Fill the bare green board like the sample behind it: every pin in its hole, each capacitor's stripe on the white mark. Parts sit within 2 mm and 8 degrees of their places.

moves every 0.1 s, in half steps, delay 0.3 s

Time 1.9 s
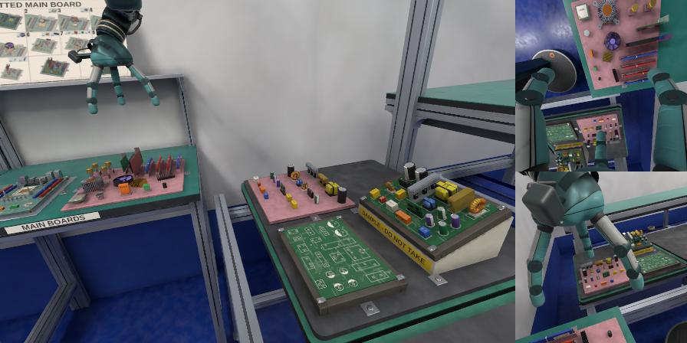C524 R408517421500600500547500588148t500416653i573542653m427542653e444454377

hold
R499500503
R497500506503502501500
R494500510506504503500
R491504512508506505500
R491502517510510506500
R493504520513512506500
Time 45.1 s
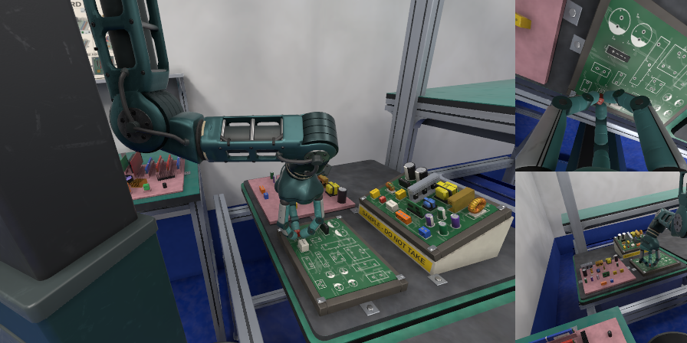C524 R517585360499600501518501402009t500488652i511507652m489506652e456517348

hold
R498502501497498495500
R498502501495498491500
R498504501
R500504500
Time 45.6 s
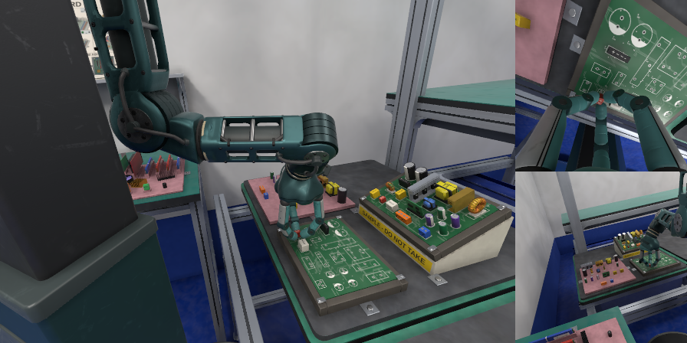C524 R517585360499600501518501402009t500488652i511506652m489506652e456517348

R500506500
R500506500
hold
hold
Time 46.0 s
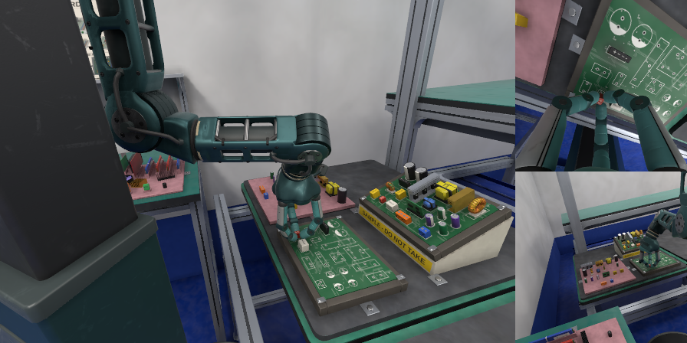C524 R517586361503600499519498402009t500488652i511507652m489506652e454517348

hold
R500502500
Rt500508496i492494496
Ri492494496
Ri491494496
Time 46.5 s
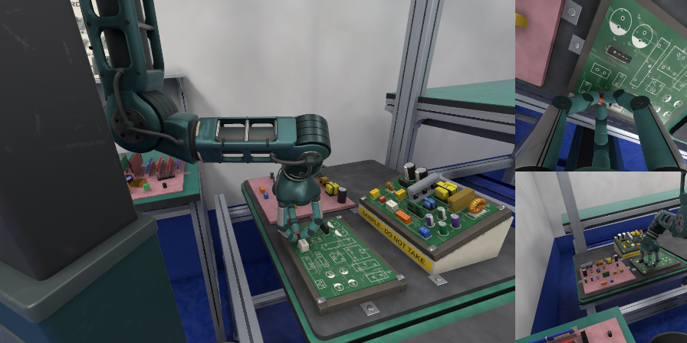C524 R517587361503600499519498402009t500488652i511507652m489506652e454517348

Ri491494495
hold
R500498500
R500496500
R501496502499500503500
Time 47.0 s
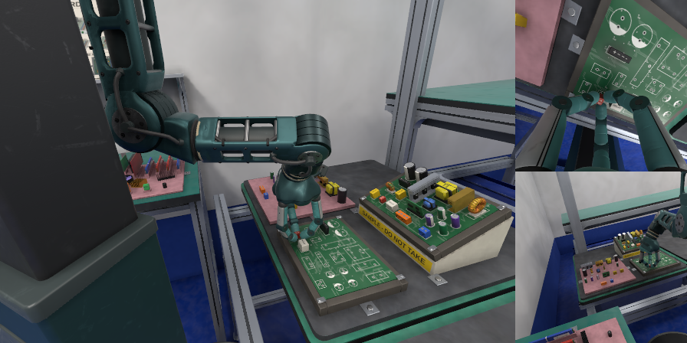C524 R517586360503600499519498402009t500488652i511507652m489506652e454517348

R501498502498502505500i491494495
R501500502499502507500i492494495m509495495
R501502502501502506500i492494495
R503504501i491494495
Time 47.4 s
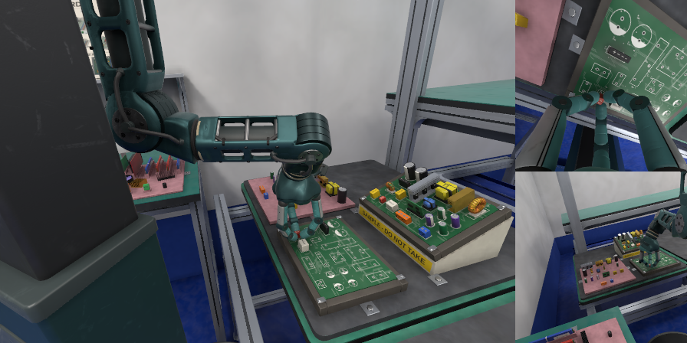C524 R517586361502600498519498402009t500488652i511507652m489506652e454517348

Ri491493495
R500504500i491493495
R498504501i491493495
R500504500i491493495
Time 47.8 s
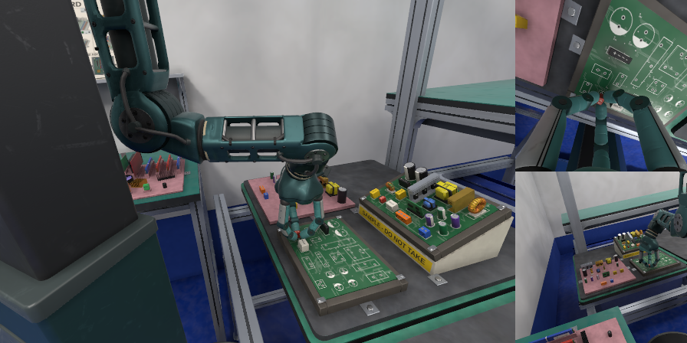C524 R517586361498600498518499402009t500488652i511507652m489506652e456517348

R500502500i491493495
Ri491493495
Ri491493495
Ri491493495
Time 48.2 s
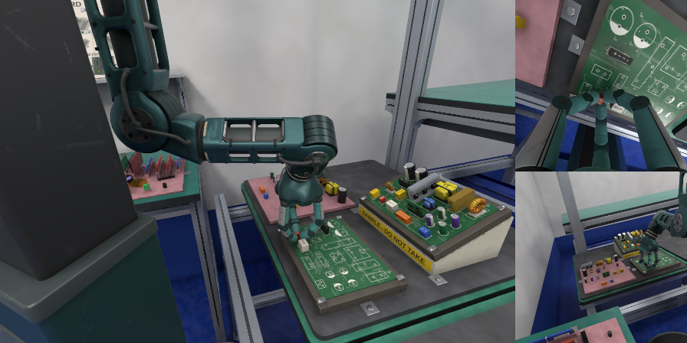C524 R517587361498600498518499402009t500488652i511507652m489506652e456517348

R500502500i491493495
R500504500t500507496i494495496m507496496
Rt500502499i498498499m502499499
R500502500t500499500i501500500m499500500
Rt500499500i501501500
Rt500498500i502501500m499501500
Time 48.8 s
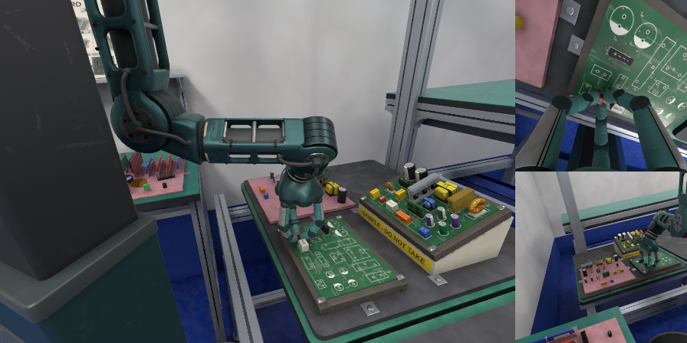C524 R517588361498600498518499402009t500488652i511507652m489506652e456517348

Rm499501500
hold
Rt500499500
hold
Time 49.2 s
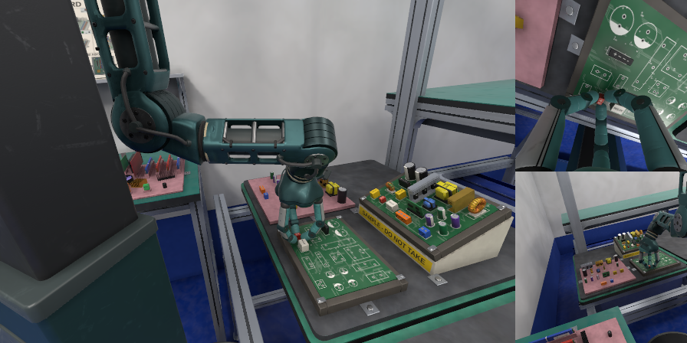C524 R517588361498600498518499402013t500486652i513508652m487507652e456517348

Rt500499500
Rt500499500
hold
hold
Rt500499500i502501500m499501500
hold
Rt500499500
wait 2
R500492500
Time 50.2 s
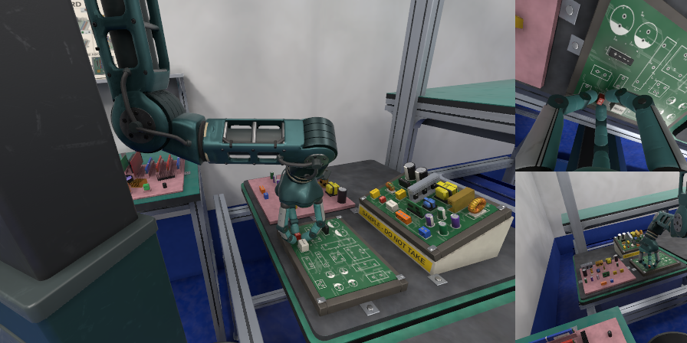C524 R517588361498600498518499402017t500484652i515509652m486508652e456517348

R499482503
R498470517t500499500
R496464536i499500500
R493474569t500502499i497498498m504498498
R489488600500498500500t500500501i499500500m500500501
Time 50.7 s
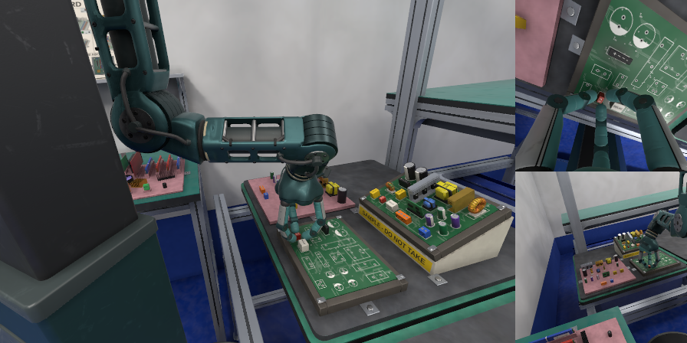C524 R517586361498600498518499402018t500484652i515509652m485508652e456517348

R487496624t500501500i498499499m503498499
R486498635t500504498i494497498m506497497
R486500642504500498500t500499500i501500501m499501500
R486500642
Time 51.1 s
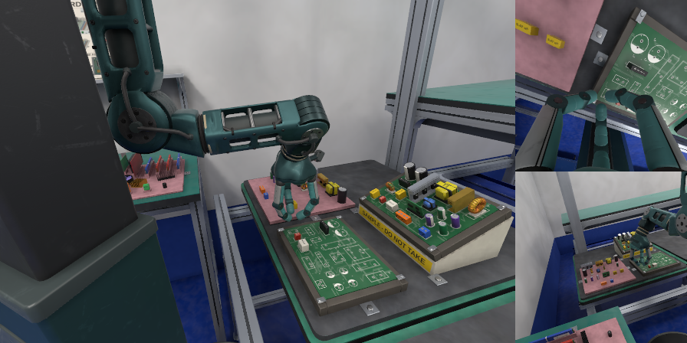C524 R515581375498600498518498402015t500484652i514508651m487507652e455517347

R487500641504498500500t500497502
R487500641
R487500641
R486500638504498498500
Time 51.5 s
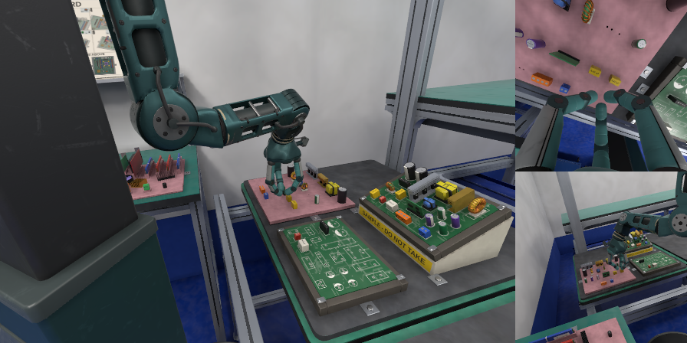C524 R512581404499600498519498402014t500484652i513507652m488507651e463517349

R488504621
R491508597
R496508563
R499506532
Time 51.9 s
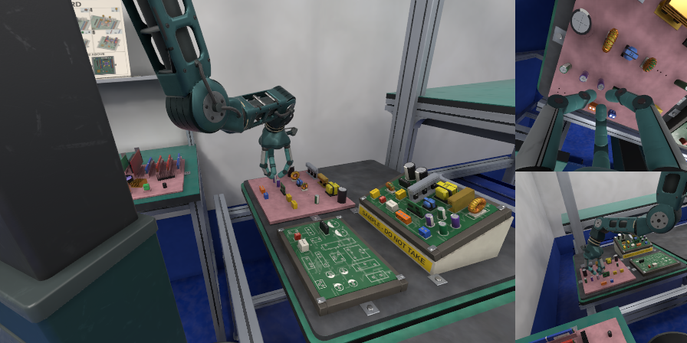C524 R509581434499600499520499402017t500483653i514508652m486508652e473514365

R499506512
R501506502
hold
hold
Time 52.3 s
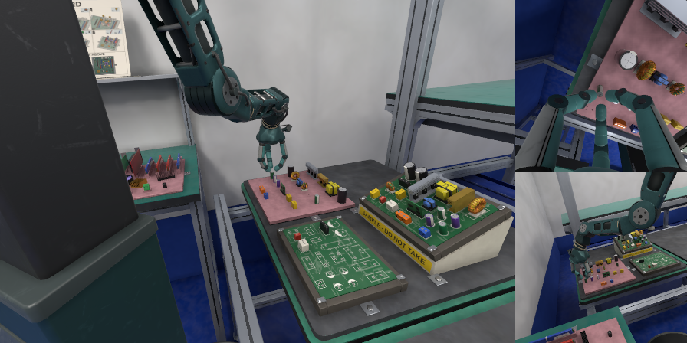C524 R508582448500600499520499402017t500483653i514508652m486508652e478510376

R500500500
hold
hold
R500500500500490500500
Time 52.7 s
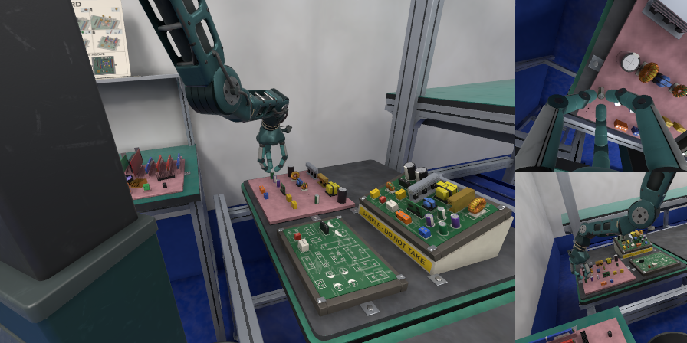C524 R508583449500600500520500402017t500483653i514508652m486508652e478510377

R500500500500480500500
R501504502500478500500
R500512500500478500500
R500516500500486500500
R500518500
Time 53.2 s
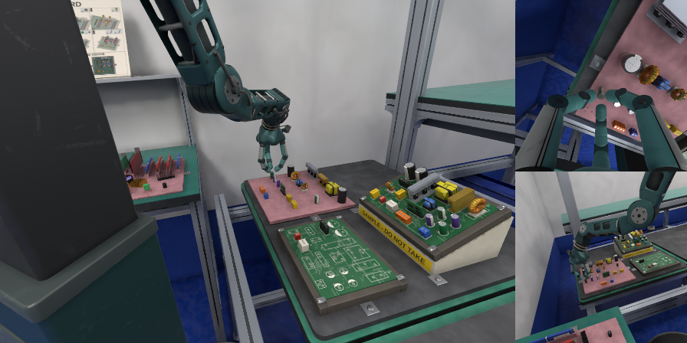C524 R508583449500600500527500404017t500483653i514508652m486508652e479510377

R500514500
R500508500
R500504500
hold
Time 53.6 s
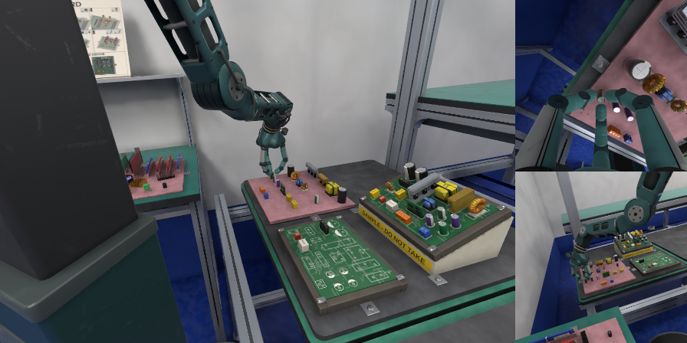C524 R508586449500600500537500407017t500483653i514508652m486508652e481509379

hold
Rt500504499i498499500m502499500
Rt500506499i496498500m503498500
Rt500505500
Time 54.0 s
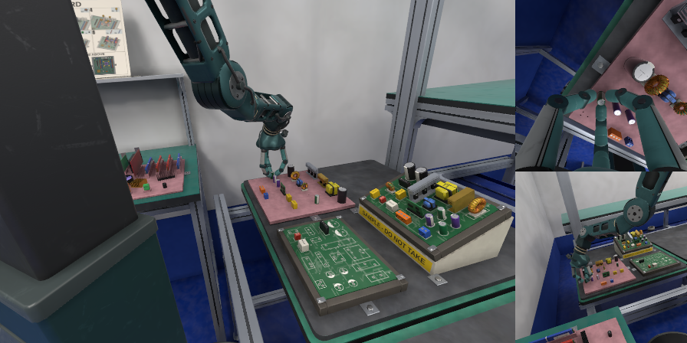C524 R508588449500600500537500407017t500483653i514508652m486508652e481508380

Rt500504500i496498500m504498500
Rt500500499i499499500m501499500
Rt500503498i495497497m505497497
Rt500507496i490495494m509495494
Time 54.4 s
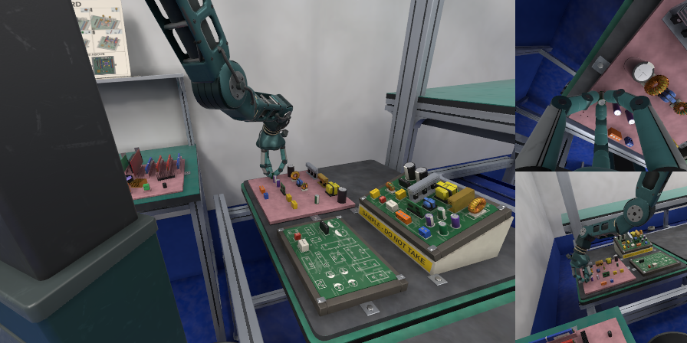C524 R508588449500600500537500407011t500487653i512507653m488507652e481508380

Rt500508496i489494493m510494494
Ri490494494
R500496500
R500492500
